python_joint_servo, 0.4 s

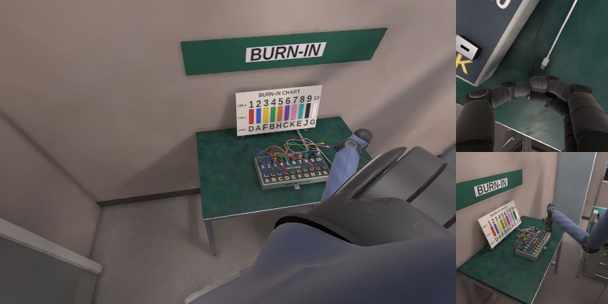R joints 1 17 62 86 24 -100 -5, 294 -915 25, -2 -5 -100, 14 -99 5, 0, tips 0 -14 160, 15 5 160, -15 7 160. Torso joints 943. Base. Head -35 50. Camera 115 -53 954, 53 -36 -77, -57 -82 0
arm.servo_j([0.023, 0.296, 1.091, 1.504, 0.425, -1.753, -0.093])
arm.gripper.move(0.000)
arm.move_thumb(0.000, -0.014, 0.160)
arm.move_index(0.015, 0.005, 0.160)
arm.move_middle(-0.015, 0.007, 0.160)
torso.move(0.943)
base.move(0.000, 0.000, 0.000)
head.move(-0.610, 0.874)

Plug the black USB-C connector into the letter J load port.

arm.servo_j([0.034, 0.310, 1.102, 1.489, 0.408, -1.776, -0.116])
arm.move_thumb(0.000, -0.010, 0.157)
arm.move_index(0.015, 0.003, 0.159)
arm.move_middle(-0.015, 0.004, 0.158)
head.move(-0.607, 0.873)
